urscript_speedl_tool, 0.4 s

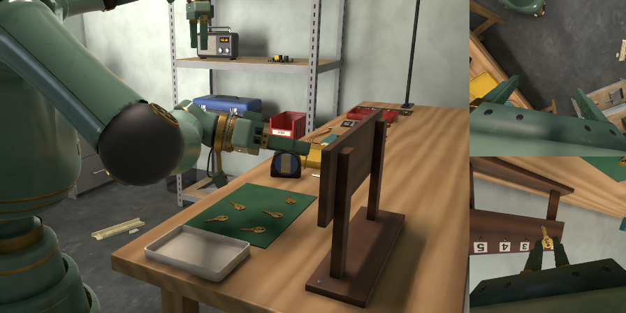R 117 210 722, 98 17 -12, 5 37 93, 21. L -108 60 1328, 0 100 0, -32 0 95, 110. Camera 1151, 0 30 96, 100 1 0

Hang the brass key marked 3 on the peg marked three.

speedl(in_tool([-0.004, -0.049, 0.035, 0.50, -0.11, 0.52]), a=5) # right
rq_move(220) # right
speedl(in_tool([0.000, 0.000, 0.000, 0.00, 0.00, 0.00]), a=5) # left
rq_move(0) # left
